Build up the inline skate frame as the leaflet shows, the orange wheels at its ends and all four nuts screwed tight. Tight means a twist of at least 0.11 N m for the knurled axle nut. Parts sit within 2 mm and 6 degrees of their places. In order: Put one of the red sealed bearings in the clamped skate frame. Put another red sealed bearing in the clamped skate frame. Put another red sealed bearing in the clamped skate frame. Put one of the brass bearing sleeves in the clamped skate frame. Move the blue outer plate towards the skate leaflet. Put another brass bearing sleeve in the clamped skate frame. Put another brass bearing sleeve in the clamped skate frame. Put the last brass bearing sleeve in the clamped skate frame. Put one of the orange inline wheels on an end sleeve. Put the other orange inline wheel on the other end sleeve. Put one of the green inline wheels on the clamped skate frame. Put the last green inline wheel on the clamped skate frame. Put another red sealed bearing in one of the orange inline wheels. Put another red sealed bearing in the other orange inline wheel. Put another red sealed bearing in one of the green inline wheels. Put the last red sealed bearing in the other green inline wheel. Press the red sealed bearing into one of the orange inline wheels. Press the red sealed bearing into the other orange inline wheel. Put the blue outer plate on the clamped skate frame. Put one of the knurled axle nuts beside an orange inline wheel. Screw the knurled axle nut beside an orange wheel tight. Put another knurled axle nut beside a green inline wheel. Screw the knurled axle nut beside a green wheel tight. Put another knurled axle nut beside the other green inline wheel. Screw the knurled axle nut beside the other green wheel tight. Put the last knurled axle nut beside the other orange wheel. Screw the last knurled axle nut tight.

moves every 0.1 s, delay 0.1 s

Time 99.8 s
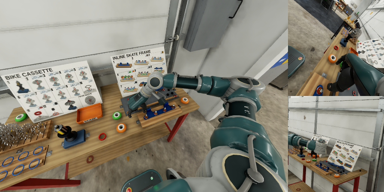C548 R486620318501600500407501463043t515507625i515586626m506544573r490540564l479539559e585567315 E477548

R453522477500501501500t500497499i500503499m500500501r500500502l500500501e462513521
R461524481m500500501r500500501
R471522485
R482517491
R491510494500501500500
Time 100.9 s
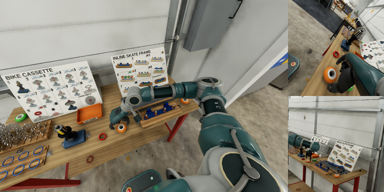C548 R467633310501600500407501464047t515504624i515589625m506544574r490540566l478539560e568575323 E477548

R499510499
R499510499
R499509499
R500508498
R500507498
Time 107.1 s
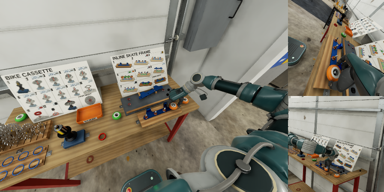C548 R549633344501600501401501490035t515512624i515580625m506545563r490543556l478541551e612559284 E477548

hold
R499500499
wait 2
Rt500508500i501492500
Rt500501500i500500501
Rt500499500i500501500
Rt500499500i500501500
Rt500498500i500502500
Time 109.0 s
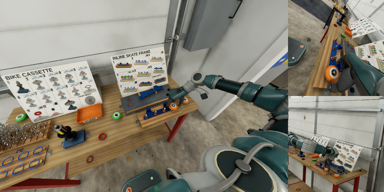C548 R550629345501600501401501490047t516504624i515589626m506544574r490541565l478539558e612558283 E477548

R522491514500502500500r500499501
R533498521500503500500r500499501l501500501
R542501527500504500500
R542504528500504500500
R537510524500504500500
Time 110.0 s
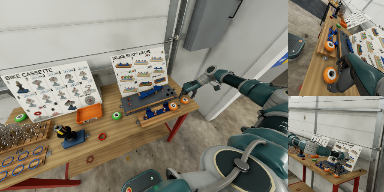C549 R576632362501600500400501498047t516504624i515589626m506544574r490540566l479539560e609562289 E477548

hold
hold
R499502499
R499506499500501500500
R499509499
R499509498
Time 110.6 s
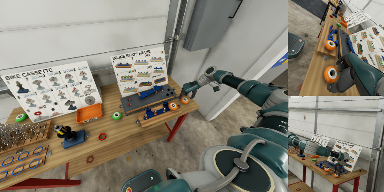C548 R576634362501600500400501499047t516504624i515589626m506544574r490540566l479539560e609562289 E477548

R499509498
R499508498
R499506499
R500504499
hold
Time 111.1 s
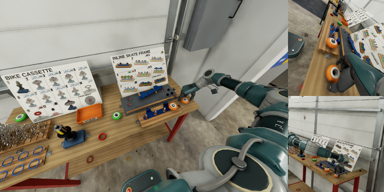C548 R576639362501600500400501499047t516504624i515589626m506544574r490540566l479539560e608564290 E477548

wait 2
Rt499505500i500497500
hold
Ri500497500
Rt500504500i500497500
Rt500504500i500496500
hold
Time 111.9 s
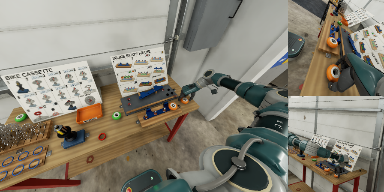C548 R576639362501600500400501499040t515509624i515586626m506544574r490540566l479539560e608564290 E477548

Rt500503500i500496500
Rt500503500i500496500
Rt500501500i500499500
Rt501506499i501494499m500500499r500500498l500500499
Rt501512499i501488499m500500497r500500497l500500497
Rt501514499i501486499r500500497
Rt501516498i501485498m500500497r500500497l501500497
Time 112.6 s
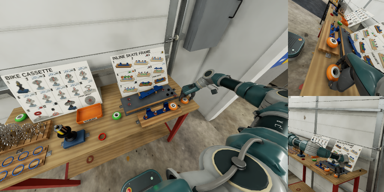C548 R576639362501600500400501499034t515513624i515581625m506544572r490540564l479539558e608564290 E477548

R499496498i501485498m500500497r500500497
R499492498m500500497r500500497l501501498
R496484497m500500497r500500497l500500498
R490474495
R481466490m500500497r500501497l500500498
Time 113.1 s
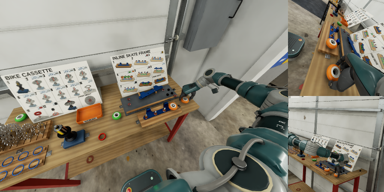C549 R575635361501600500400501499034t515513624i515581625m506544567r490540560l479540554e609562288 E477548

R472465484
R462471480t500515498m500500497l500501498
R454481476
R448489473m500501498r499501499l500501499
R446495472
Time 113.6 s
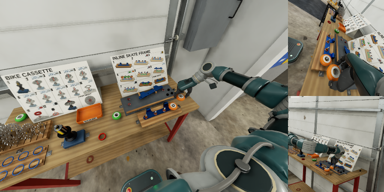C548 R557621352501600500400501499034t515513624i515581625m506544563r490541557l478540552e612558284 E477548

R446498471
R446500471r500502499l500501500
R447500472
R446499472
R447499472
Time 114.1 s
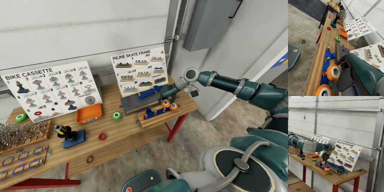C548 R532621340501600500400501499034t515513624i515581625m506545563r490543556l478542551e610560287 E477548

R449499473e487507521
R456500476e487507519
R465503481
R476507486
R486508492
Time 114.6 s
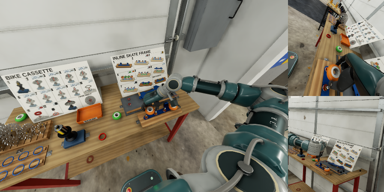C548 R507622327501600500400501499034t515513624i515581625m506545563r490543556l478542551e603566298 E477548

R493506495
hold
R499500498501500500500
hold
hold
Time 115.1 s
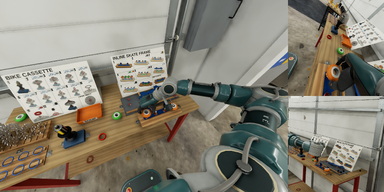C548 R504624326501600501400501499034t515513624i515581625m506545563r490543556l478542551e602566299 E477548

R500500499
R500501499
R500502498
R500504498
R500506498
R499507499
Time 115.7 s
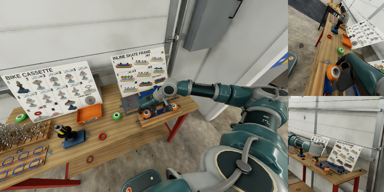C548 R504626326501600501400501499034t515513624i515581625m506545563r490543556l478542551e602567299 E477548

R499509499
R499511499
R500513498
R500512498
R499509499
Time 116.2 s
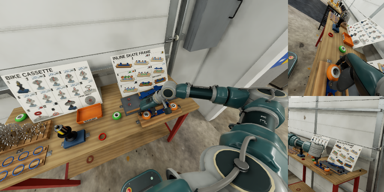C548 R504632326501600500400501499034t515513624i515581625m506545563r490543556l478542551e602569299 E477548

R499506499
hold
hold
hold
Rt501508499i501492499
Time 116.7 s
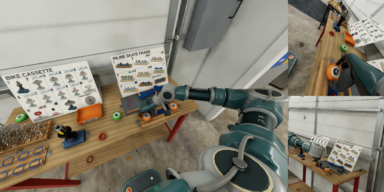C548 R504634326501600501400501499034t515513624i515581625m506545563r490543556l478542551e601569299 E477548

Rt500499500i500499500
R499499499i500501500
Rt500499500i500502500
Rt500498500i500502500
Rt500497500i500502500
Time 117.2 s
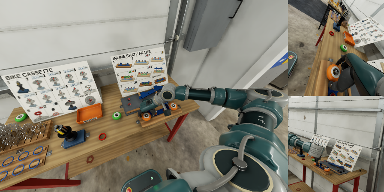C548 R504634326501600501400501499038t515511624i515584625m506545563r490543556l478542551e601569299 E477548

Rt500493500i500506500m500499504r500498504l501498502
Rm500499506r500499504l500499503
Rm500500507r500498507l501498505
Rm500500506l500500504
R499497499m500500505r500500503l500500502
R500493499r500500502l500500502
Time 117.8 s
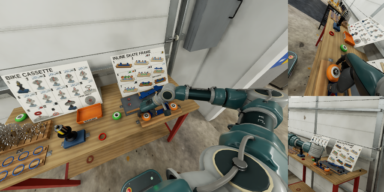C548 R504634326501600501400501499047t515504624i515589625m506544570r490540563l478540556e601569299 E477548

R499486499m500500502r500500502
R496479499500501500500
R489478499500503500500r500500501l501500501
R480483500500506500500
R469490502500509500500
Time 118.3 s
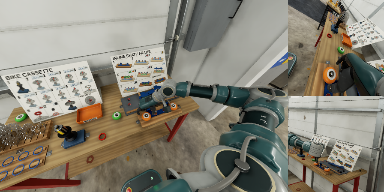C548 R502626326501600501400501501047t515504624i515589625m506544574r490541565l478540558e601568300 E477548

R457496503500512500500l500499501e472510527
R448499503500516500500e463512532
R444500504501518500500
R443502504501518500500
R445506503501518500500
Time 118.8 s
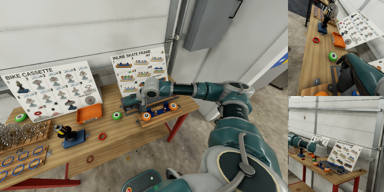C548 R477624329501600500404501527047t515504624i515589625m506544574r490541566l479539559e578575317 E477548

R452512502501516500500
R462518502501512501500
R474518501500508501500
R485514500500505500500
R493507500
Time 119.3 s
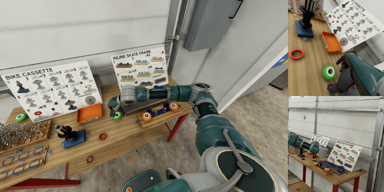C549 R458631330501600500412501548047t515504624i515589625m506544574r490541566l479539559e560584323 E477548

R497503499
hold
R500500498
hold
R500501499
R499505499
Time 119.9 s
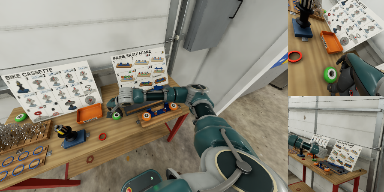C548 R456633330501600501413501549047t515504624i515589625m506544574r490541566l479539559e560585323 E477548

R499508499
R499510498
R500510499e501502499
R500509499e501501499
R499507499e501502499
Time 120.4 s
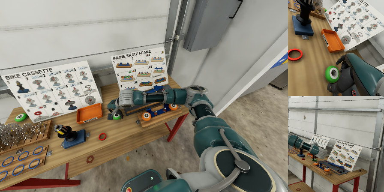C548 R456637330501600500413501548047t515504624i515589625m506544574r490541566l479539559e559587322 E477548

R499506498
hold
R500501499
hold
hold
hold
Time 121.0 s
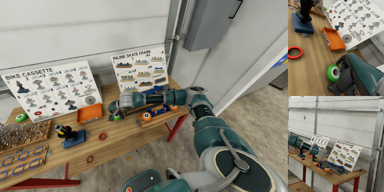C548 R456640331501600501413501549047t515504624i515589625m506544574r490541566l479539559e560587322 E477548

Rt500505500i500495500
hold
Rt500505500i500495500
Rt500505500i500495500
Ri500495500
Rt500504500i500495500
Rt500503500i500497500
Rt501508500i501492500m500500498r500500498l500501498
Rt501514499i501486499m500500497r500500497l501500497
Rt501514499m500500497r500500497l501501497
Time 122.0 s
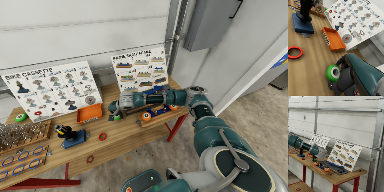C548 R456640331501600501413501549036t515511624i515581626m506544573r490541565l478539558e560587322 E477548

Rt501516498i501485498m500500497r500500497l501501497
Rm500500497r500500497
Ri502485498m500500497r500500497l500500498
Rm500500497r500500497l500500498
hold
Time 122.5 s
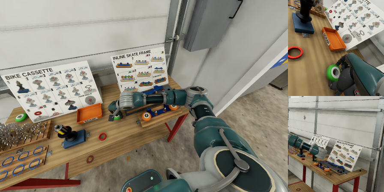C548 R456640331501600501413501549035t515512624i515580625m506544568r490541560l479540555e560587322 E477548

R499496498m500500497r500501497l500501498
R500491498
R504481499m500500497
R513471501m500501498r499501499l500501499
R525464503
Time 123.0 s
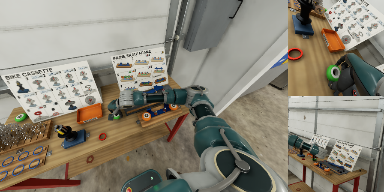C549 R458634330501600501413501549035t515512624i515580626m506544564r490541557l478541552e562584322 E477548

R539465503
R551474504
R559485504e557476474
R563494505
R564498505
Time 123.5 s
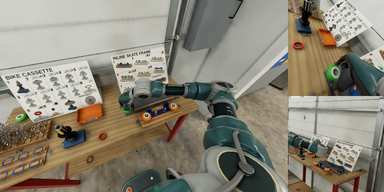C548 R479621333501600501413500549035t515512624i515580626m506545563r490542556l478542551e582575315 E477548

R564500506
R563500506
R563500505
R562499505
R556501505
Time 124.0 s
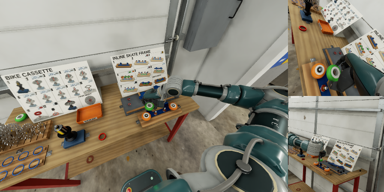C548 R512621336501600501413500549035t515512624i515580626m506545563r490542556l478542551e607563292 E477548

R545503504
R531506503
R518508501
R509507500
hold
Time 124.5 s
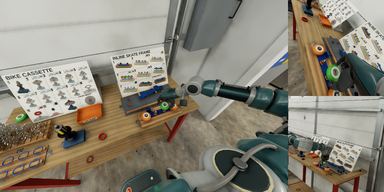C548 R534624338501600500413501549035t515512624i515580626m506545563r490542556l478542551e615554277 E477548

hold
R499500498
Rt503515499r500501499
hold
R498500499
R498502499
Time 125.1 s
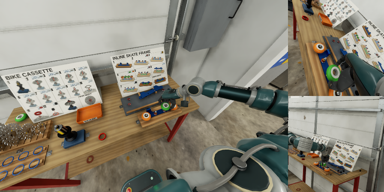C548 R534624338501600500413501549035t516512625i515580625m506545563r490543556l478542551e615554277 E477548

R499503499t500516498
R500505499
R499506498
R499508498
R499510498
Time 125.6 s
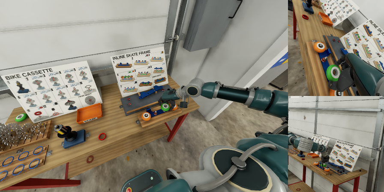C548 R534627338501600500413501549035t516512625i515580625m506545563r490543556l478542551e615555278 E477548

R499512499
R499513499
R499511499
R499507498
R499503498
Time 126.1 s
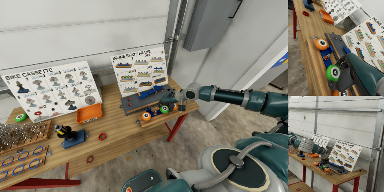C548 R534633338501600500413501549035t516512625i515580625m506545563r490543556l478542551e614556279 E477548

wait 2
Rt500508499i500492499
Rt501500500i500499500
Rt500499500i500501500
Rt500498500i500501500
Rt500498500i500502500
Rt500497500i500502500
Rt500494500i500507500m500499504r500499504l501498502
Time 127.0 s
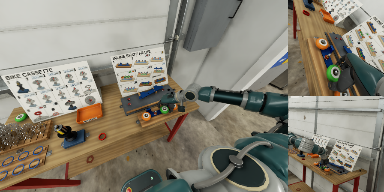C548 R534634338501600500413501549040t515509624i515583625m506545563r490543556l478542551e614556280 E477548

Rt500495500m500500506r500499503l500499503
Rt500497500i500504500m500500506r500498506l501498506
Rm500500506r500499504l500499504
R499497499m500499505
R499491499m500499504r500500502l500500502
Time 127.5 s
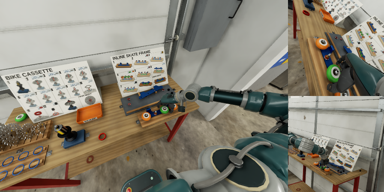C548 R534634338501600500413501549048t515504624i515589625m506544571r490541562l478539557e614556280 E477548

R497481499r500500502l501499502
R494469500500501500500r500500502l501500502
R484460501500503500500r500500502
R472455503500506500500l500500501
R458453504500508500500
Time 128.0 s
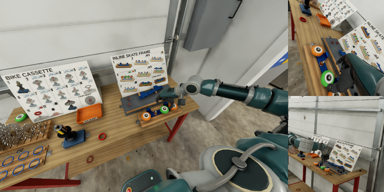C548 R530620339501600500414501551047t515504624i515589625m506543574r490541565l479539559e614555279 E477548

R446452506500511500500r500500501
R438451508500513500500e464514557
R435451509500516500500e452507563
R435455508501517499500
R435463507500518500500
